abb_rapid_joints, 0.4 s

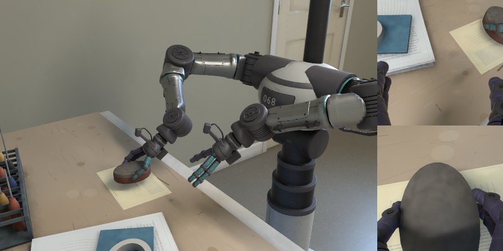R joints 103 29 54 98 37 59 17, 480 -148 44, 78 -14 -62, -17 -98 0, 57, tips 0 -36 96, 8 31 97, -8 33 97. L joints 115 37 60 114 49 36 -21, 421 50 117, 66 -42 -62, -57 -82 -6, 83, tips 0 50 96, 8 -49 97, -8 -49 97. Torso joints 208. Camera 808 587 513, -52 -75 -40, -82 58 -1
T_ROB_R: MoveAbsJ [103.2,29.2,53.6,98.4,37.1,59.4,16.8], vmax, fine, tool0;
T_ROB_R: g_MoveTo 57.4;
T_ROB_R: Set_thumb [0.0,-36.4,96.4];
T_ROB_R: Set_index [7.6,31.3,97.0];
T_ROB_R: Set_middle [-7.6,33.3,96.8];
T_ROB_L: MoveAbsJ [114.5,36.7,59.6,114.3,49.1,36.4,-21.4], vmax, fine, tool0;
T_ROB_L: g_MoveTo 83.2;
T_ROB_L: Set_thumb [0.0,49.7,96.0];
T_ROB_L: Set_index [7.6,-49.3,96.7];
T_ROB_L: Set_middle [-7.6,-48.9,97.1];
Set_torso [208.3];

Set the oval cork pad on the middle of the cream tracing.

T_ROB_R: MoveAbsJ [102.9,29.4,53.4,98.3,36.6,59.2,17.0], vmax, fine, tool0;
T_ROB_R: g_MoveTo 42.3;
T_ROB_R: Set_thumb [0.0,-18.9,95.8];
T_ROB_R: Set_index [7.6,18.9,96.0];
T_ROB_R: Set_middle [-7.6,19.1,96.0];
T_ROB_L: Set_thumb [0.0,49.4,96.0];
T_ROB_L: Set_middle [-7.6,-49.2,97.0];
